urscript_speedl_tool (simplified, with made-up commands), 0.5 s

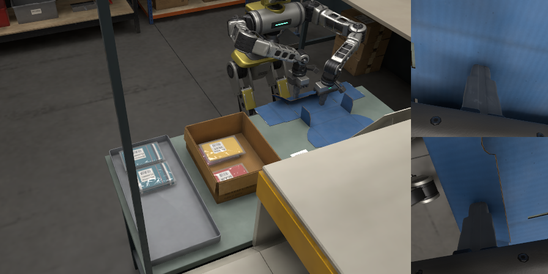R 444 1162 1629, 2 100 -4, 41 -4 -91, 0. L 571 1185 1603, -3 100 6, -92 0 -40, 0. Base. Camera 1200, 0 66 75, 100 0 0

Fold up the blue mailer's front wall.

right: speedl(in_tool([-0.001, -0.001, 0.000, 0.00, 0.00, 0.00]), a=5)
right: rq_move(255)
left: speedl(in_tool([0.000, 0.000, 0.000, 0.00, 0.00, 0.00]), a=5)
left: rq_move(255)
set_base([0.001, 0.000, 0.001])
